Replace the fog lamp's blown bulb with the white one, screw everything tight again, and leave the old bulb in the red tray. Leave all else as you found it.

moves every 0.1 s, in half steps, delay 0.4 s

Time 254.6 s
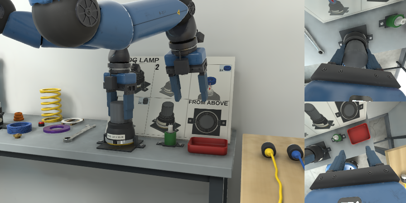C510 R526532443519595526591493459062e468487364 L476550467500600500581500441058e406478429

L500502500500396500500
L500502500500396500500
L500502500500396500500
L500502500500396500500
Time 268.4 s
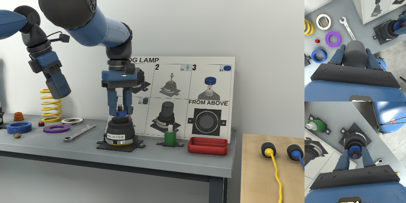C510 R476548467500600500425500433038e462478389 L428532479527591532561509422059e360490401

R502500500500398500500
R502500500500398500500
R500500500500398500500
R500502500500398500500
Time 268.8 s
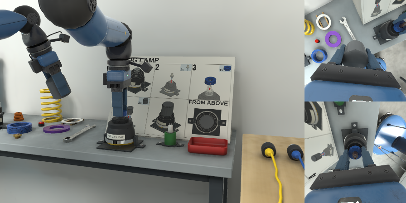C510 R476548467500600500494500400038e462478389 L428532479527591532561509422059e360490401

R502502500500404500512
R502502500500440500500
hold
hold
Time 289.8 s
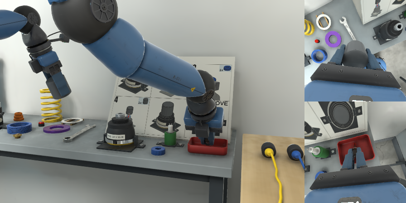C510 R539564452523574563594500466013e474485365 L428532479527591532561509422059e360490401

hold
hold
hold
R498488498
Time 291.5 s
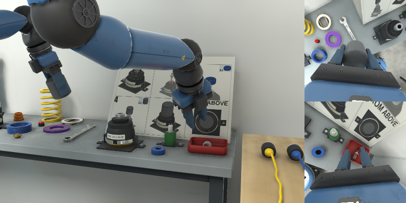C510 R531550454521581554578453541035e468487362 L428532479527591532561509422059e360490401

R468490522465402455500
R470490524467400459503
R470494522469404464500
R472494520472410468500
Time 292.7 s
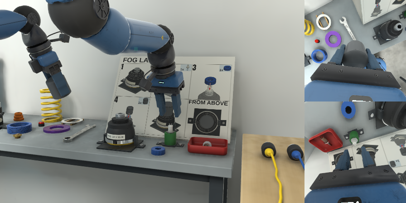C510 R514548466516593532410500544038e469483376 L428532479527591532561509422059e360490401

R500510500
R500522500500500500495
R500534500
R498544498
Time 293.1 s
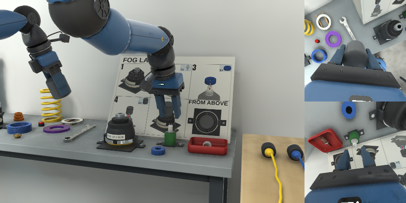C510 R514549467516593532410501544038e469483377 L428532479527591532561509422059e360490401

R500538498
R500526500502500502500
R500512500
R500504500500500500500
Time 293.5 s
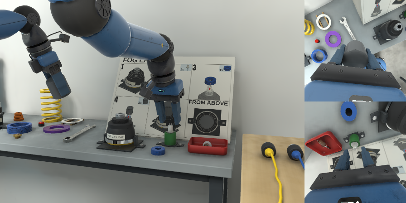C510 R514555466516594532410501544038e470482378 L428532479527591532561509422059e360490401

hold
R498498500500500500495
hold
R500500498
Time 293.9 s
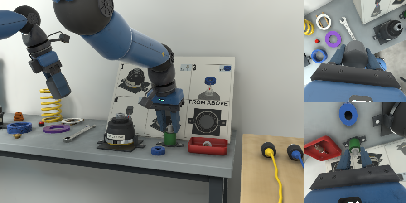C510 R514560466515593532410499544033e471482379 L428532479527591532561509422059e360490401

R500500498500500500495
hold
R500500500500500500495
hold
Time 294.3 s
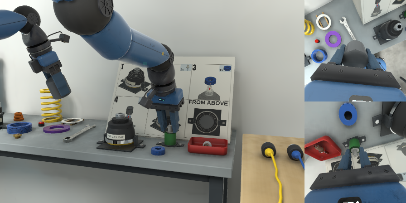C510 R513560466515593532410500544028e471482379 L428532479527591532561509422059e360490401

R500498500500500500495
R500498500
R500500500500500500496
hold
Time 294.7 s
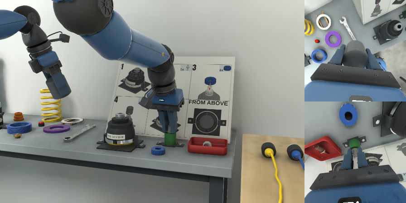C510 R514560466515593532410500544018e471482379 L428532479527591532561509422059e360490401

R500498500500500500496
R500494500
R500484500
R500470500
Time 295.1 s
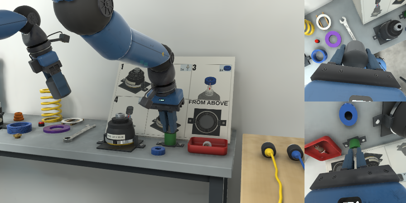C510 R514560466515593532410500544013e471482379 L428532479527591532561509422059e360490401

R500452500
R494436500
R484426499500496500500
R470422500500492502500
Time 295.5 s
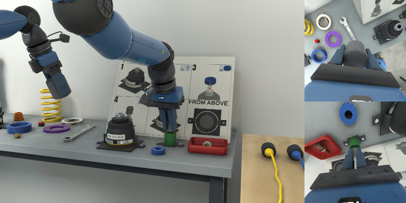C510 R514557466515593532410500544013e470482379 L428532479527591532561509422059e360490401

R452422501500490502500
R430438501500488502500
R412460502500482500500
R400480501500478500500
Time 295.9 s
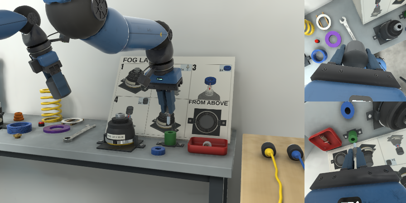C510 R511543466515593533409500542013e469483375 L428532479527591532561509421059e360490401

R394494500500478500500
R406504499500480500500
R432510499500484500500
R460514501500490500500
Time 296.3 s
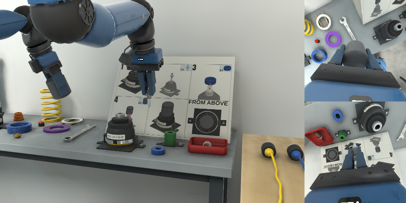C510 R492531467510593534404499530013e462486371 L428532479527591532561509422059e360490401

R484514501
R496510500
R500504500
hold
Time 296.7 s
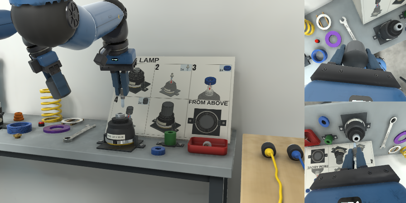C510 R477532466506593535402500519013e458487368 L428532479527591532561509422059e360490401

hold
R500504500
R500508500
R500516500
R502522500
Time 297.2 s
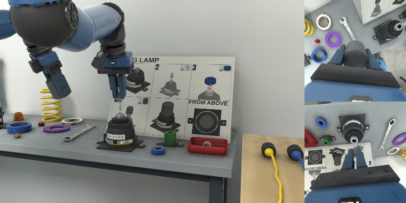C510 R476534467506593535402500518013e458487368 L428532479527591532561509422059e360490401

R500528498
R500532500
R500530500
R500524500
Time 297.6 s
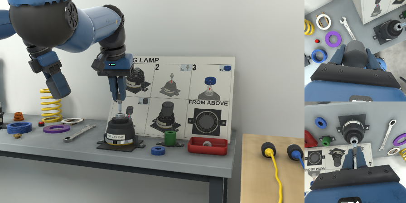C510 R476536467506593535402500518013e458487368 L428532479527591532561509422059e360490401

R500518498
R500512500500500498521
R500504500
hold
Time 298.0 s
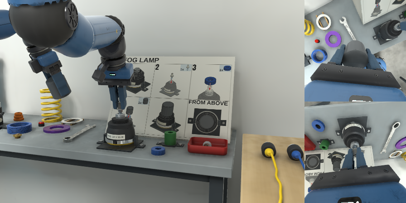C510 R476543467506593535402500518013e458487367 L428532479527591532561509422059e360490401

hold
hold
hold
hold
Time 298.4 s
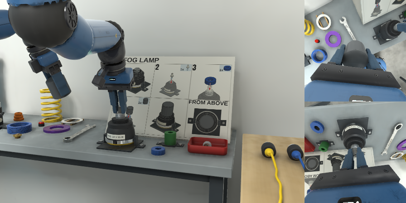C510 R476545466507593535402501518028e458487367 L428532479527591532561509422059e360490401

hold
R500488500
R502476498500496500500
R506466494498486496500
R515462491497474490504
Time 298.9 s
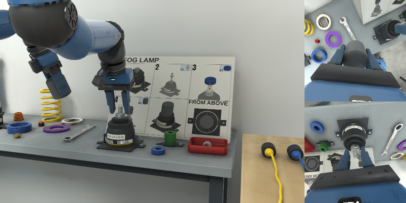C510 R476545467507593535402501518034e458487367 L428532479527591532561509422059e360490401

R525472484493454483500
R536486475490434477508
R544496471490424473500
R546500471488418471512
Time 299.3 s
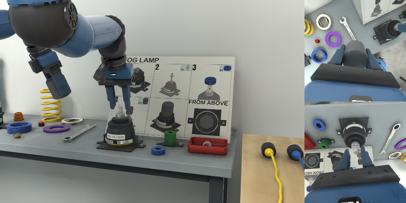C510 R476541466506593535401502513034e458487367 L428532479527591532561509421059e360490401

R546502471488416471500
R546502471488414471504
R544504469488414473500
R544506471488414473504
